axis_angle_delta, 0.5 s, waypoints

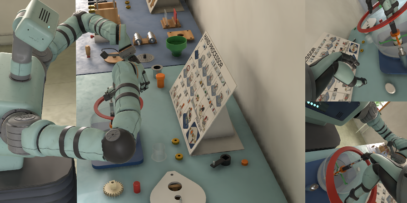R 382 -28 169, 7 -1 -100, -37 93 -3, 81, tips 1 -18 96, 16 110 90, 3 111 91. L 466 152 142, 0 0 -100, -64 77 0, 40, tips 13 -13 105, 20 -66 106, 5 -65 106. Base. Camera 349 -1395 1082, 9 83 -55, 99 -13 -4

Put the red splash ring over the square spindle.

right position: -2.2 1.8 -1.8; rotation: 0.03 0.04 1.00 8.2; thumb: 1.3 -3.3 -3.5; index: 0.8 1.4 -1.5; middle: 0.1 2.4 -2.3
left position: 0.0 0.0 0.0; gripper: 4.1; thumb: 0.0 0.1 0.0; middle: 0.0 0.0 0.0
base: 0.0 0.0 0.0
